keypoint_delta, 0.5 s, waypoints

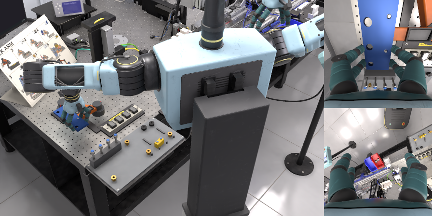R 396 683 1222, 0 100 0, -95 0 -30, 112, tips 19 -66 131, 19 66 131, -19 66 131, -19 -66 131. L -361 1073 1116, -2 100 1, 68 1 73, 51, tips 19 33 130, 19 -34 131, -19 -34 131, -19 33 131. Base. Camera 1180, 0 67 75, 100 0 0

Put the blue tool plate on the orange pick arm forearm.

R500500500501500499501500499 L500510499490500490510501512t500472492i500543483m500542483r500459483 B500500500
